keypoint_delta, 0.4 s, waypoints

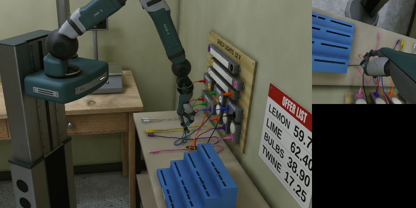R 187 647 1283, 73 65 -21, -57 75 33, 0, tips 33 78 94, 29 110 121, 5 41 64. Base. Camera 854, 1 41 91, 100 -2 0

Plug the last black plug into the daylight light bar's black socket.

R620592487487525529481522522t500500501i500501500m500500500 B500500500
